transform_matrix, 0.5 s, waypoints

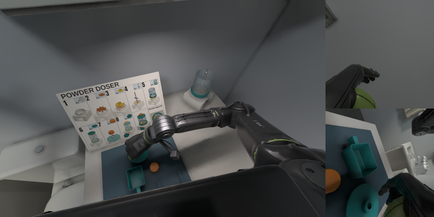R 277 74 889, 36 19 -91, -50 87 -1, 32, tips 15 14 125, 15 80 126, 6 44 74, -10 40 67, -22 39 60. L 328 547 1349, 82 -55 17, -48 -81 -33, 96, tips 15 12 123, 21 -106 124, 4 -106 125, -13 -107 122, -28 -104 102. Base. Head -10 53. Camera 94 -11 1421, 59 -11 -80, -18 -98 0
right matrix: -0.790 -0.500 0.356 0.277 -0.462 0.866 0.192 0.074 -0.404 -0.013 -0.915 0.889; gripper: 0.032; thumb: 0.015 0.014 0.125; index: 0.015 0.080 0.126; middle: 0.006 0.044 0.074; ring: -0.010 0.040 0.067; little: -0.022 0.039 0.060
left matrix: -0.322 -0.481 0.816 0.328 -0.191 -0.811 -0.553 0.547 0.927 -0.334 0.170 1.349; gripper: 0.096; thumb: 0.015 0.012 0.123; index: 0.021 -0.106 0.124; middle: 0.004 -0.106 0.125; ring: -0.013 -0.107 0.122; little: -0.028 -0.104 0.102
base: 0.000 0.000 0.000
head: -0.180 0.930

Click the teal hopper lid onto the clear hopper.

right matrix: -0.788 -0.505 0.352 0.276 -0.467 0.863 0.194 0.074 -0.402 -0.011 -0.916 0.864; gripper: 0.021; thumb: 0.015 0.021 0.125; index: 0.015 0.068 0.126; middle: 0.006 0.044 0.075; little: -0.021 0.039 0.060
left matrix: -0.323 -0.480 0.815 0.328 -0.191 -0.811 -0.553 0.547 0.927 -0.334 0.170 1.349
